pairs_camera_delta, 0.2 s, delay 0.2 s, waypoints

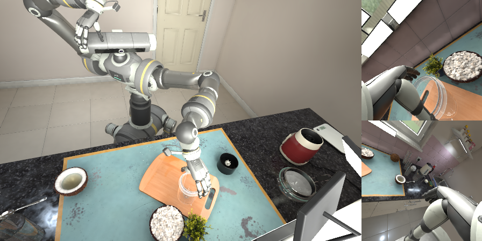R -364 -323 718, -14 70 70, -42 60 -68, 81, tips 13 -10 103, 18 89 104, 3 90 105, -11 90 102, -24 88 86. L 40 229 636, -13 70 70, -57 -63 53, 81, tips 13 18 100, 18 -96 100, 3 -97 102, -11 -97 98, -24 -95 81. Camera 754, 14 -71 -70

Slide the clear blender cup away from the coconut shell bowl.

R: position x=+0 y=+0 z=+0 rotation rx=-0.1 ry=+0.1 rz=-0.1 | L: position x=+0 y=+2 z=+2 rotation rx=+0.0 ry=+0.0 rz=+0.0 thumb thumb_x=+0 thumb_y=+1 thumb_z=+0 index index_x=+0 index_y=+0 index_z=+0 middle middle_x=+0 middle_y=+1 middle_z=+0 ring ring_x=+0 ring_y=+0 ring_z=+0 little little_x=+0 little_y=+0 little_z=+0
